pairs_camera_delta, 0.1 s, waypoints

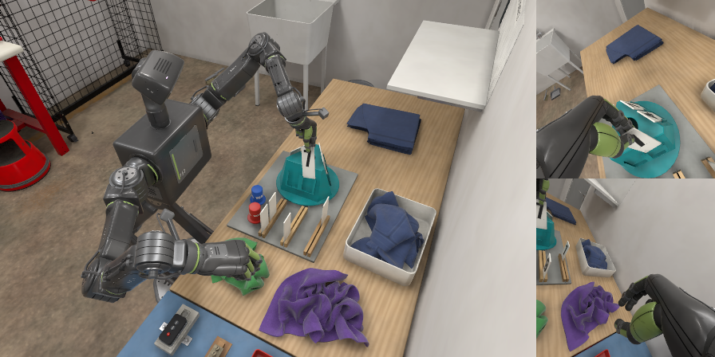R -57 204 792, 29 63 72, 91 -40 -1, 21, tips 15 29 124, 23 65 125, 6 65 125, -10 40 66, -22 40 59. L 143 -105 1236, 9 85 51, -45 50 -74, 0, tips 15 -40 124, 24 -52 126, 6 -52 125, -10 -42 56, -22 -42 51. Base. Camera 1020, -4 -71 -70

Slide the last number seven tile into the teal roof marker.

R: position x=+0 y=+1 z=+0 rotation rx=-0.3 ry=-0.3 rz=-0.2 grip=+1 thumb thumb_x=+0 thumb_y=+0 thumb_z=+0 index index_x=+0 index_y=+1 index_z=+0 middle middle_x=+0 middle_y=+1 middle_z=+0 ring ring_x=+0 ring_y=-1 ring_z=-1 little little_x=+0 little_y=+0 little_z=+0 | L: position x=+7 y=+7 z=+0 rotation rx=+1.4 ry=-1.3 rz=+2.3 thumb thumb_x=+7 thumb_y=-45 thumb_z=-29 index index_x=-7 index_y=+25 index_z=-14 middle middle_x=-2 middle_y=+20 middle_z=-13 ring ring_x=+0 ring_y=+0 ring_z=+0 little little_x=+1 little_y=+1 little_z=+1 | base forward=+0 left=+0 turn_left=+0.0
